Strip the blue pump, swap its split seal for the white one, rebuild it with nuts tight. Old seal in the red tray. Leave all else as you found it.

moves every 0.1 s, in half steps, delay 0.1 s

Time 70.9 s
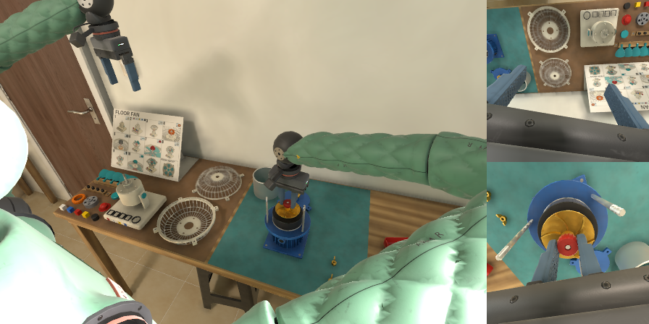C536 R522657401500600500406500535026e594560305 L410563435500600500422500562110e291548430

R502496498500400498500e500508508
R502496498500404498500
R502496498500410498510
R502496498500442498509e500506508
hold
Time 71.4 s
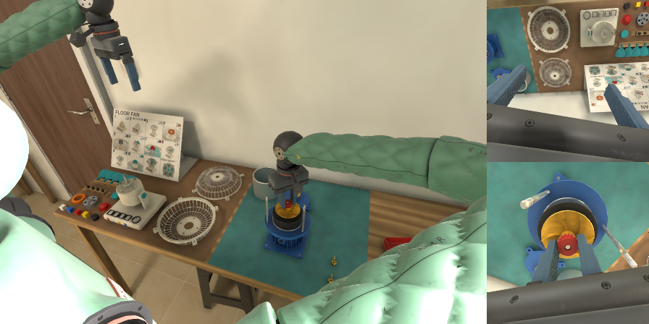C536 R523656401500600500410500457036e595562305 L410563435500600500422500562110e291548430

hold
R499498496500508500500
R501498496500546500500
R502498498502586500500e496496509
R502498498502604500500
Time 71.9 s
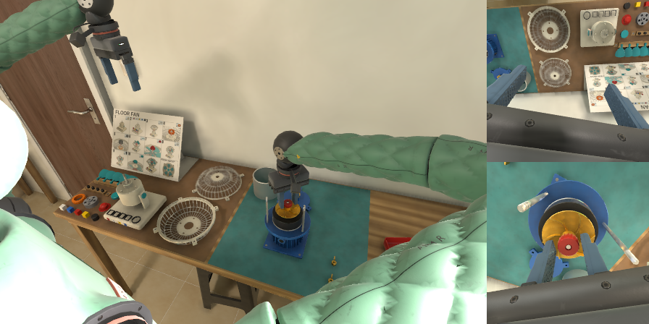C536 R523656401500600500401500489035e595561305 L410563435500600500422500562110e291548430

R500498498500604500500e496496511
R499498496500606500500
R500496498500608500500e496492509
R502498498500606502500
R500496498500606500500e498498509
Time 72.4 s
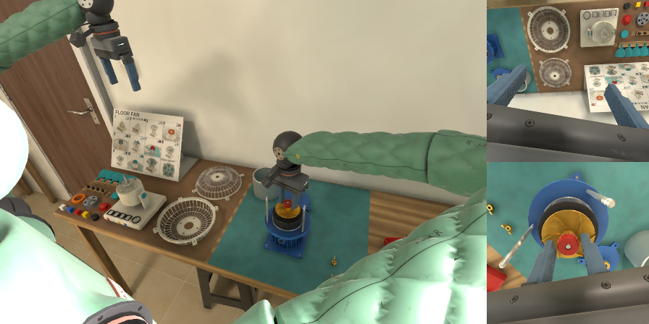C536 R523656401500600500438500578035e594559305 L410563435500600500422500562110e291548430

R499498496500608500500e494492511
R499498496500608500500
R499498496500604500500e496494509
R502496498502606500500
R502496498502608500500e494494511
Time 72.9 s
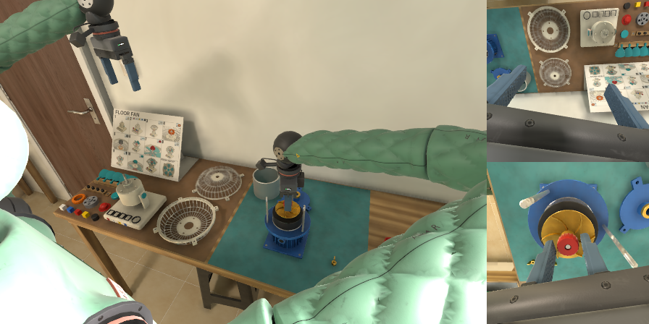C536 R523656401500600500535500594035e593556306 L410563435500600500422500562110e291548430

R500498498500606500500
R500498498500606500500e492492514
R501498496500606500500
R501496496500608500500e494490509
R500496498500606500500
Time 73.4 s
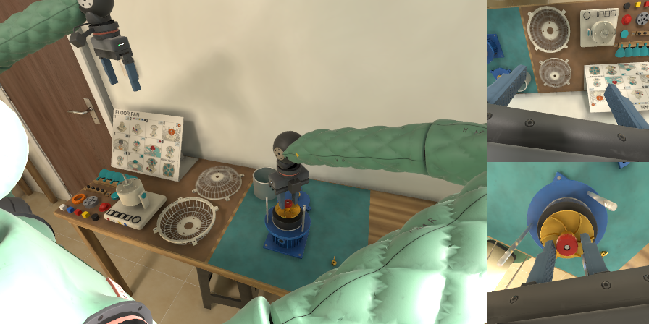C536 R523656401500600500598500520035e591552307 L410563435500600500422500562110e291548430

R500498498500608500500e492490514
R501498496502608500500
R500496498502608500500e492490512
R500498498500606500500
R500498498500606500500e489486516
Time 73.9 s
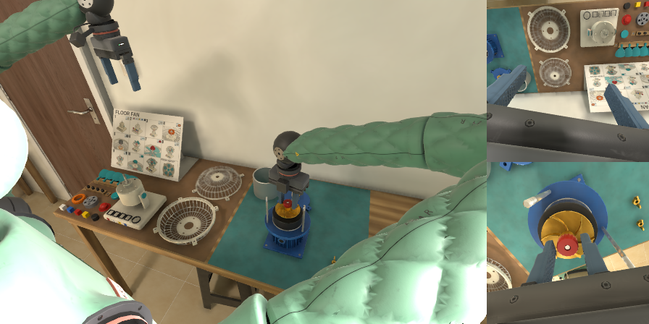C536 R523656401500600500568500427035e590548308 L410563435500600500422500562110e291548430

R502498498500608500500
R501496496500606500500e488486514
R501498496500606500500
R500496498500606500500e488486514
R500498498500600500500
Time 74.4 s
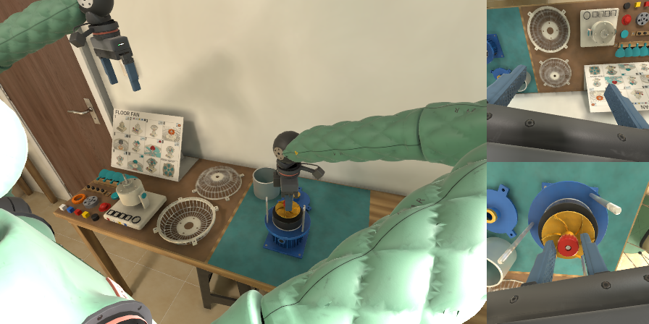C536 R523656401500600500472500404035e587542309 L410563435500600500422500562110e291548430

R500498498500560500500
R501498496500520500500
hold
R501498496500500500480
hold
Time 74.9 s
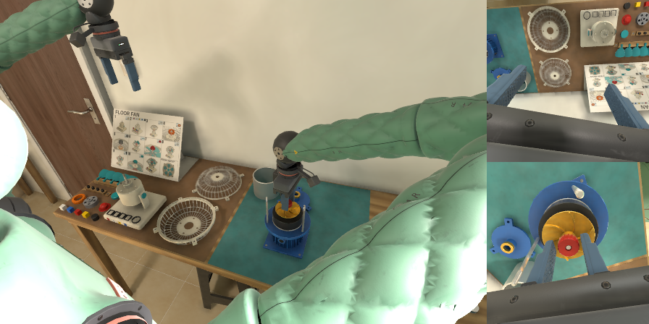C536 R523656401500600500447500415035e586541309 L410563435500600500422500562110e291548430

R500496498
hold
R500496498502492500500
R500496498500454500500e503512507
R500496498500414500500
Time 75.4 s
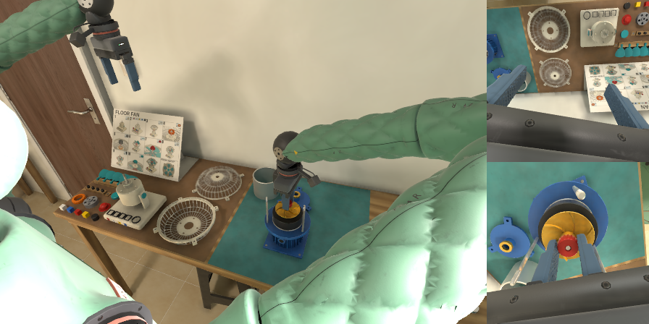C536 R523656401500600499460500408027e587541309 L410563435500600500422500562110e291548430

R500496498502396502500e509526502
R500496498500390502500
R500496498500392500500
R500496498500394500500e507526505
R499496496500394500500
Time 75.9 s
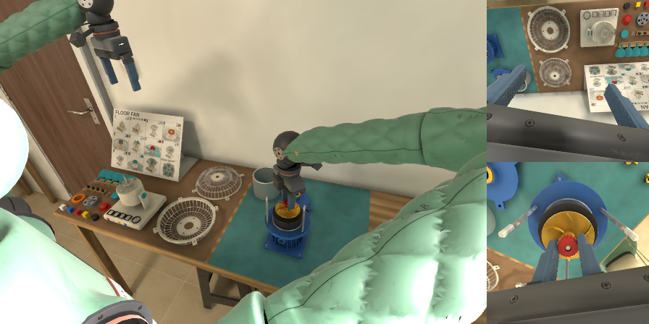C536 R523656401500600500557500418027e589547308 L410563435500600500422500562110e291548430

R499496496500394500500e507520503
R499496496500392500500
R501496496500392500500e505522505
R501496496500392500500
R501496496500394500500e505520505
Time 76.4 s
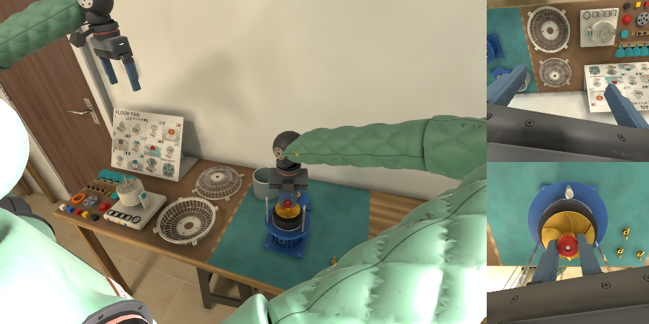C536 R522656401500600500600500506027e591552307 L410563435500600500422500562110e291548430

R501496496500396500500
R503496495500396500500e503518506
R503496495500392500500
R503496495500394500500e501516506
R503496495500394500500
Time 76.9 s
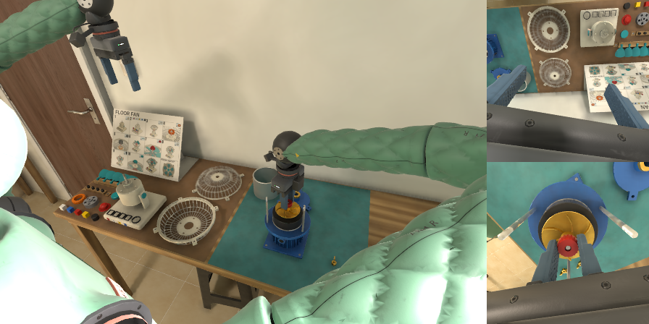C536 R522656401500600500547500588027e593555306 L410563435500600500422500562110e291548430

R504496497500394500500
R504496497500392500500e501516508
R504496497500394500500
R504496497500392500500e500512508
R504496497500392500500
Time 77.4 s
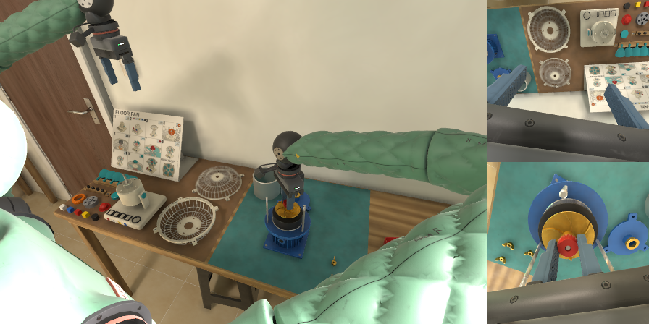C536 R522656401500600500449500586027e594558305 L410563435500600500422500562110e291548430

R504496499500394500500e501514506
R504496499500394500500
R504496499502394500500e501514506
R504496499502394500500
R502496500502392500500e501514506
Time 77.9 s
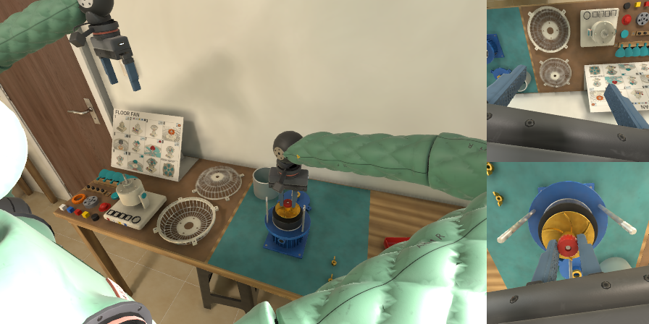C536 R522656401500600499400500502027e595561305 L410563435500600500422500562110e291548430

R502496500502400500510
R502496500502440500509
hold
hold
R499498496500500500500
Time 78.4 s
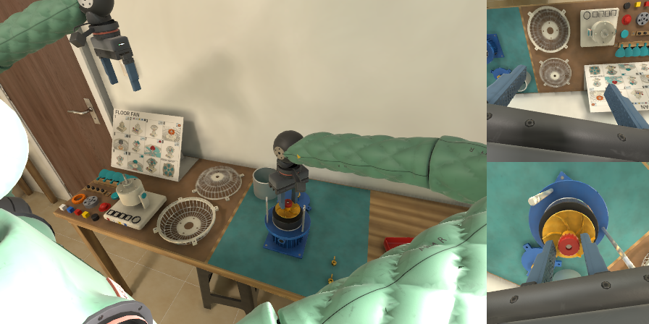C536 R523656401500600500410500456036e595563304 L410563435500600500422500562110e291548430

hold
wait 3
R502498498500546500500e496494509
R502498498500590500500
R500496498500604500500e498498509
R500496498502608500500
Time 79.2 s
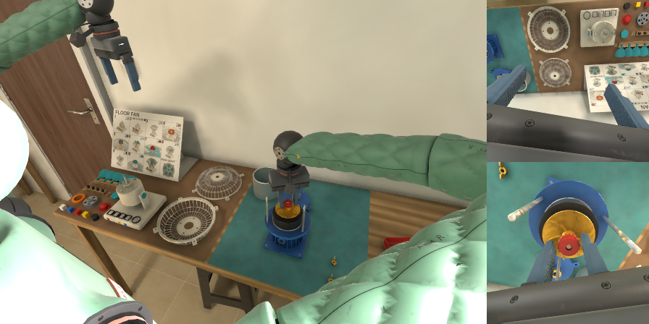C536 R523656401500600500400500508036e594561305 L410563435500600500422500562110e291548430

R500496498502608500500e496494509
R501498496500608500500
R501498496500608500500e494492511
R500498498500608502500
R500496498500606502500e494494511
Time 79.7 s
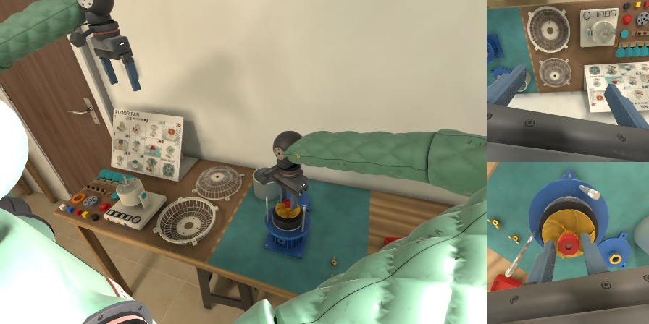C536 R523656401500600500455500589036e594558305 L410563435500600500422500562110e291548430

R499498496500606500500
R500498498500606500500e494494511
R500498498500608500500
R502496498500610500500e494494511
R501496496500608500500
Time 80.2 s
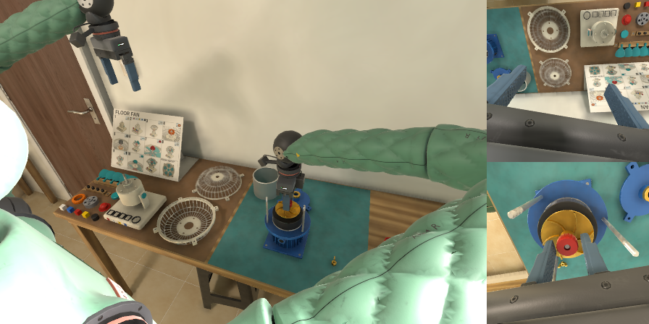C536 R523656401500600500553500585036e593555306 L410563435500600500422500562110e291548430

R499498496502608500500e492490512
R499498496500606500500
R502496498500606500500
R502496498500606500500e492490512
R500498498500606500500
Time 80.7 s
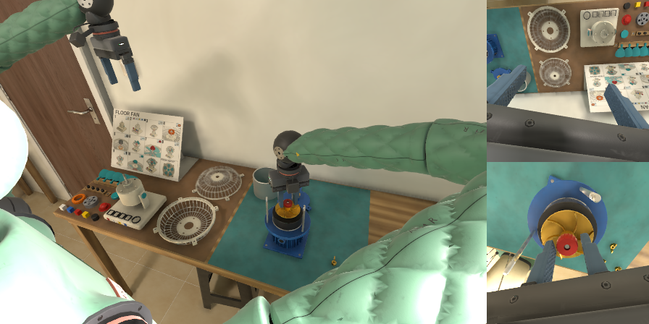C536 R523656401500600500600500500036e591551306 L410563435500600500422500562110e291548430

R500498498500608500500e492490514
R502498498500608500500
R502496498500606500500e490486514
R499498496500606500500
R499498496500606500500
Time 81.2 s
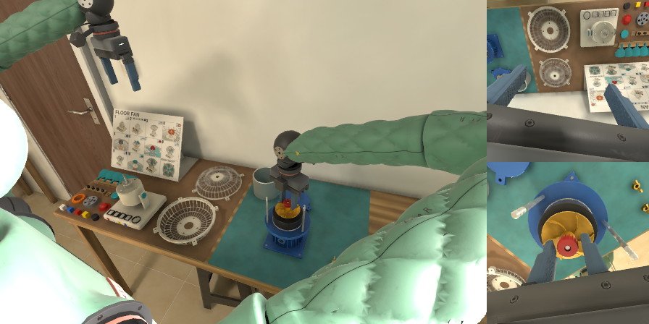C536 R523656401500600500551500414036e589547308 L410563435500600500422500562110e291548430

R499498496500606500500e488486514
R502496498500606500500
R502496498500608500500
R500498498500600500500e487486517
R499498496500560500500
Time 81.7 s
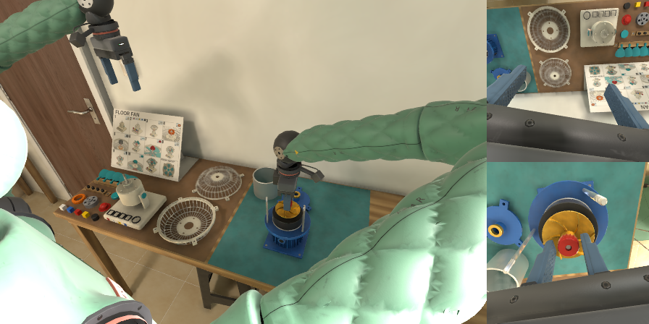C536 R523656401500600500455500411036e586541309 L410563435500600500422500562110e291548430

R499496496500520500500
hold
R502498498500500500480
hold
hold
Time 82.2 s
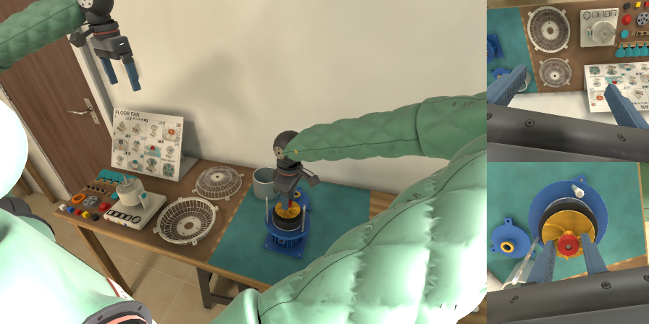C536 R523656401500600500447500415027e586540309 L410563435500600500422500562110e291548430

hold
R502498498500492500500
R502498498500454500500
R502498498500414500500
R502498498500396500500e509526504
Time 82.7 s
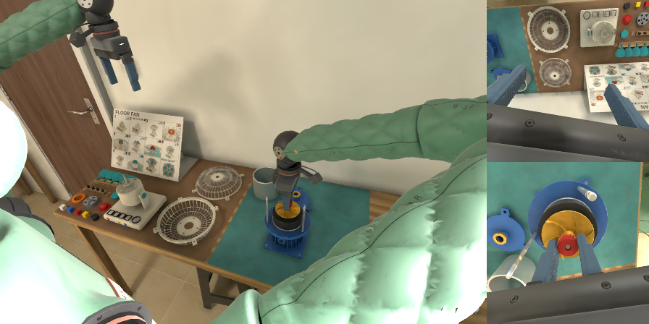C536 R523656401500600500479500402027e588543308 L410563435500600500422500562110e291548430

R502498498500394500500
R502498498500394500500e507524505
R502498498500394500500
R502498498500394500500e507524505
R502498498500394500500
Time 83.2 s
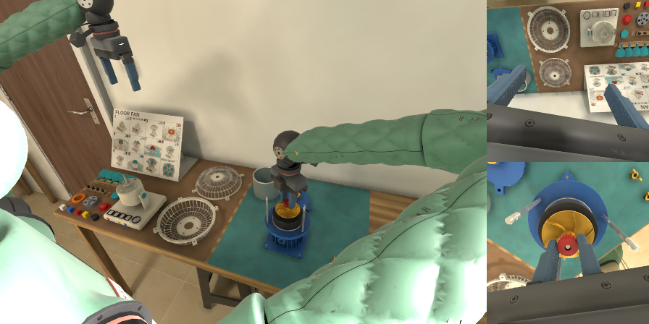C536 R523656401500600500572500431027e590548307 L410563435500600500422500562110e291548430

R502498498500392500500e505520505
R502498498500392500500
R502498498500394500500e505520505
R501498496500394500500
R501498496500392500500e507522503
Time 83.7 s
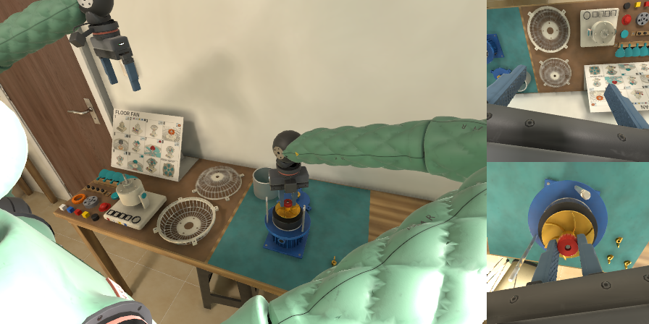C536 R522656401500600500597500525027e591552307 L410563435500600500422500562110e291548430

R501498496500392500500
R502498498500392500500e503516506
R504498497500392500500
R504498497500394500500e503516506
R504498497500394500500
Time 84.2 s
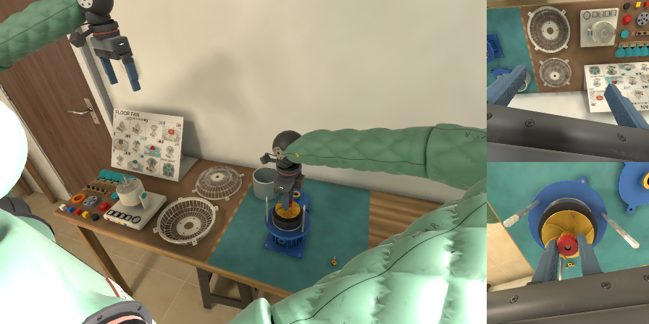C536 R522656401500600500528500596027e593556306 L410563435500600500422500562110e291548430

R504498497500394500500e501514506
R504498497500392500500
R504498497500394500500
R504498497500392500500e500512508
R504498497500392500500
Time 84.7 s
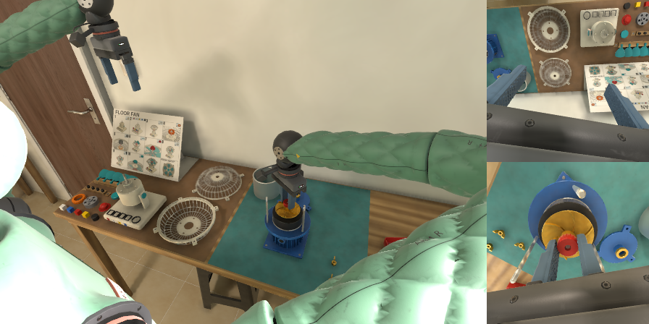C536 R522656401500600500433500574027e594559305 L410563435500600500422500562110e291548430

R502498498500396500500
R502498498500392500500e501516508
R502498498500394500500
R502498498500394500500e500512508
R502498498500400500510
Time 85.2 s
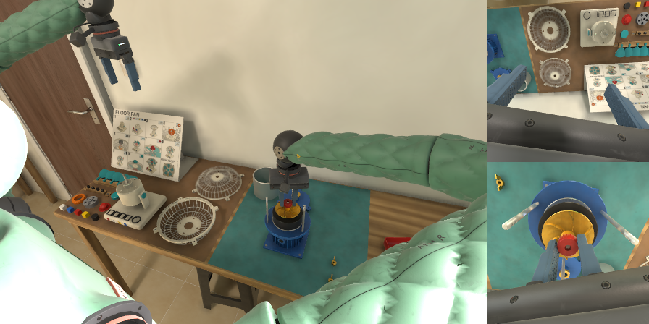C536 R522656401500600500402500481027e595562304 L410563435500600500422500562110e291548430

R502498498500440500509
R502498498502480500500
hold
hold
hold
hold
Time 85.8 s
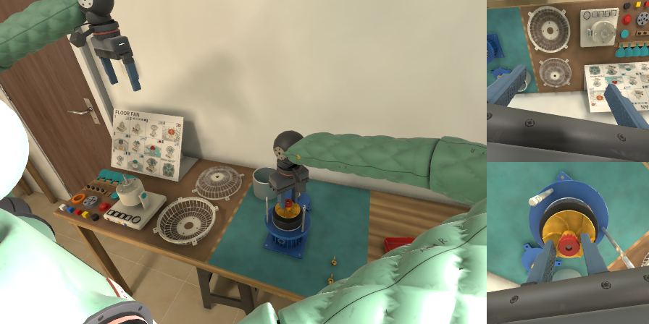C536 R523656401500600500410500456036e595563304 L410563435500600500422500562110e291548430

hold
hold
R502498498500546500500e496498511
R502496498500590500500
R500496498500606500500e494492511
R499498496500606500500
